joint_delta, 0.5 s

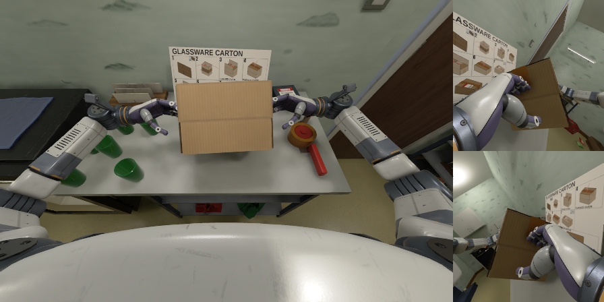R joints 39 49 -39 84 146 -74 -14, 485 -166 195, -62 75 -21, 72 66 23, 68, tips 15 5 125, 21 87 125, 5 90 124, -13 89 122, -27 87 110. L joints 28 56 -32 95 146 -64 -13, 463 175 197, -51 -83 -22, -80 55 -23, 68, tips 15 -5 125, 21 -87 126, 5 -90 125, -12 -89 122, -28 -90 108. Torso joints 699. Base. Head 0 57. Camera 120 0 557, 54 0 -84, 0 -100 0

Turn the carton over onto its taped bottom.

R417524552579496590698508t500500500i502508500m499508502r500500500l499503499 L429496551548482563702508t500500500i501491499m498493501r500500500l500500500 B500500500 E500500
